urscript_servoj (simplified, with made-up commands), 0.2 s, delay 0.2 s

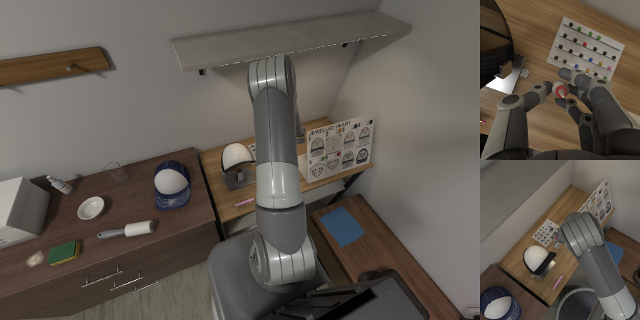R joints 14 48 -28 113 -82 -40 151, 551 -277 881, 38 7 -92, 31 -95 5, 26, tips 0 -25 175, 30 5 177, 0 24 178, -30 2 176. Torso joints 848. Camera 9 128 1709, 56 -23 -80, -38 -93 0
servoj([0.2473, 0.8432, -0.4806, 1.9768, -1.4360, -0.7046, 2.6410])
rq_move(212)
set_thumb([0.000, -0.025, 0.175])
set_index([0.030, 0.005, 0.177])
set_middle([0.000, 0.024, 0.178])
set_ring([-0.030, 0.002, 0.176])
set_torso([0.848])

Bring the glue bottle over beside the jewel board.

servoj([0.2787, 0.8982, -0.4606, 1.9518, -1.4000, -0.7085, 2.5899])
rq_move(237)
set_thumb([0.000, -0.021, 0.174])
set_index([0.030, 0.006, 0.177])
set_middle([0.000, 0.018, 0.176])
